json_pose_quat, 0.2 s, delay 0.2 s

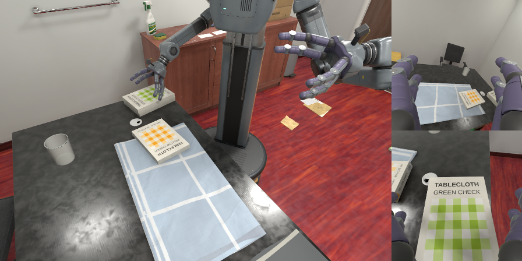R 311 -435 93, 68 -33 -66, -43 -90 0, 151, tips 22 -115 156, 22 115 159, -22 115 159, -22 -115 159. L 630 285 512, 53 -84 -7, -80 -53 29, 151, tips 22 88 176, 22 -88 176, -22 -88 176, -22 88 176. Camera 1270 272 784, -70 -29 -65, -38 92 0
{"right": {"position": [0.311, -0.435, 0.093], "rotation": [0.094, 0.888, -0.201, 0.402], "gripper": 0.151, "thumb": [0.022, -0.115, 0.156], "index": [0.022, 0.115, 0.159], "middle": [-0.022, 0.115, 0.159], "ring": [-0.022, -0.115, 0.159]}, "left": {"position": [0.630, 0.285, 0.512], "rotation": [0.413, 0.685, -0.256, 0.543], "gripper": 0.151, "thumb": [0.022, 0.088, 0.176], "index": [0.022, -0.088, 0.176], "middle": [-0.022, -0.088, 0.176], "ring": [-0.022, 0.088, 0.176]}}

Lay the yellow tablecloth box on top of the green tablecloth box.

{"right": {"position": [0.357, -0.393, 0.126], "rotation": [0.040, 0.910, -0.081, 0.404], "thumb": [0.022, -0.114, 0.157], "middle": [-0.022, 0.116, 0.158], "ring": [-0.022, -0.117, 0.158]}}
